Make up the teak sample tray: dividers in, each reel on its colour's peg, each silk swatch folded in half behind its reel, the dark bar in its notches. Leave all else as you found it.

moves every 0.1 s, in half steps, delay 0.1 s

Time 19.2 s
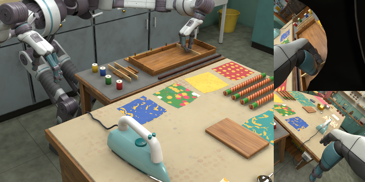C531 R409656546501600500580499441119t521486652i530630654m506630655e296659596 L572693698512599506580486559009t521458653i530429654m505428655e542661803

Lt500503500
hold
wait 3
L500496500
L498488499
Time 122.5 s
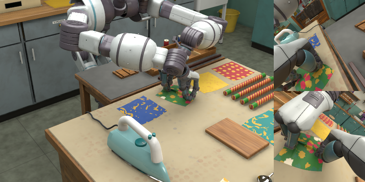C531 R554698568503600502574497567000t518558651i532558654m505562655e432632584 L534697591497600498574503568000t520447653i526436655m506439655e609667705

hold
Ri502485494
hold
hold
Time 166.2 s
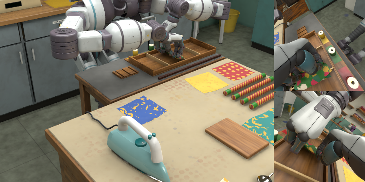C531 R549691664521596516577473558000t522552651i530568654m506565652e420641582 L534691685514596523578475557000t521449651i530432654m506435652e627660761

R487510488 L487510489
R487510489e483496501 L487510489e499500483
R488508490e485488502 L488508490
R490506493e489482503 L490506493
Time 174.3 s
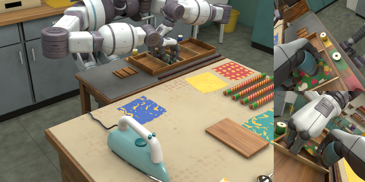C531 R543695658521596516577473558016t521540653i530576654m506576654e412640583 L529694680513597522578476558014t521460653i530423655m506428653e626662752

Lm499484504
Lm499484505
Rt500499500
Lm500483504
R499500497 L494502494
R499498497 L492498493
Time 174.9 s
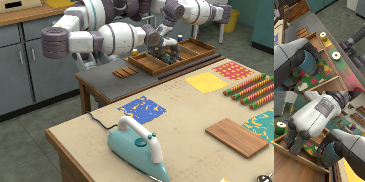C531 R543695658521596516577474558017t521539653i530576654m506576654e412640583 L529694680513597522578476558015t521460653i530423655m506425654e626662753

R497494497 L490496493
R495488496t500501500 L492492493502502501500
R493486496499500502500 L493488496m499497501
R493482496497498503500 L493484496497500503500m499499501
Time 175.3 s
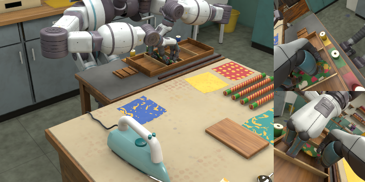C531 R542693657521596516577473558017t521539653i530576654m506576654e411639583 L527692679513597523578476557021t521460653i530424655m506414657e626661750

R494480494496500505500 L492480493497500503500m500502500
R495474490496500507500 L492476491496500505500m500505499
R495470488493500508500 L493470489493500508500m501509498
R498462485493500510500e510472501 L495462490491498510500m500508498
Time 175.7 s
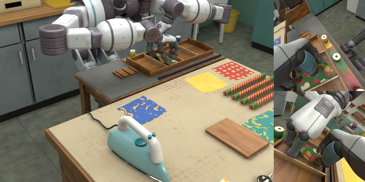C531 R541688656517598514577478559016t521540653i530576654m506576654e411634584 L526688678510597520579480558020t521460653i530424655m505416657e626660750

R499456483492500512500 L497456489491498510500m500506498e503488509
R502454482492500512500e516464503 L497456489491498510500e501482511
R503454482491500510500e515460505 L498456487491500510500
R500474487493500508500e518480503 L496474492493500508500
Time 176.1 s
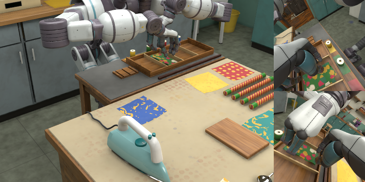C531 R541679652510599508579487560016t521540653i530576654m506576654e414627584 L525679675503599513579490560016t521460654i530424655m505423655e627658751

R501480490496500507500 L500482494496498505500
R502492494 L499490496497498503500
R501498498 L499498497499500502500
L500500500
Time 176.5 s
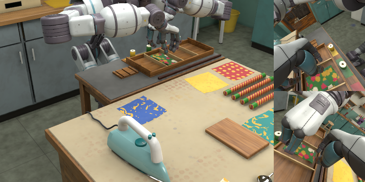C531 R541676650506600506579492560016t521540653i530576654m506576654e415625585 L524675674499599510579494561016t521460654i530424655m505423655e627657752

hold
Rt500498500i500502500m500502500 L500500500t500501500m500499500
R499500491t500495500i500505500m500505500 L499500491t500504500i500496500m500496500
R496502480t500492500i500508500m500508500 L494500479t500508500i500492500m500493500
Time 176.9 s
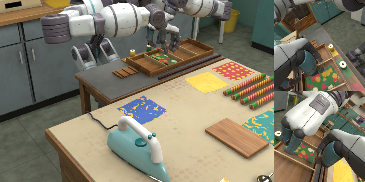C531 R541676650506600505579492561020t521538653i530578654m506578654e415625585 L524675673499599510579494561018t521461653i530423655m505422655e627657752

R490502459498498499500t500490500i500510500m500510500 L488502458498500499500t500510500i500490500m500490500
R486502439t500489500i500511500m500511500 L484502438t500511500i500489500m500489500
R481500421t500491500i500509501m500509500 L481502421498498499500t500510500i500490500m500490500
R478502409499500502500t500494500e460524502 L478502409496498501500
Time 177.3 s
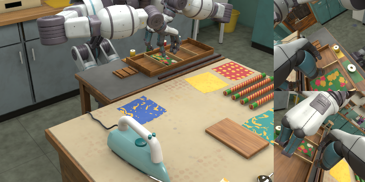C531 R538676638506600505579492561045t521526653i530591654m506591654e408627585 L521676662499600510579494561043t521474654i530410655m505410655e624658740

R478502403499498504500i500502500e466524502 L475504404e478500416
R479502405e468522502 L475504404496498501500
R479500405e476516503 L475502404494498498500
R479502405497500501500 L475502404494498498500
